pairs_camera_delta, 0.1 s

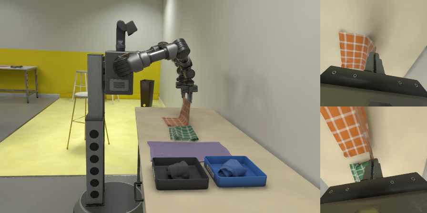R 220 -36 1922, 5 97 24, 99 -8 13, 4. L 189 -82 2123, 5 97 24, 99 -8 13, 3. Base. Camera 1385, 5 -97 -22

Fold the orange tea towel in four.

R: position x=-1 y=-1 z=+0 rotation rx=+0.0 ry=+0.1 rz=-0.5 grip=-4 | L: position x=+0 y=-1 z=+1 rotation rx=-0.1 ry=+0.0 rz=-0.3 grip=-3 | base forward=+0 left=+0 turn_left=+0.0
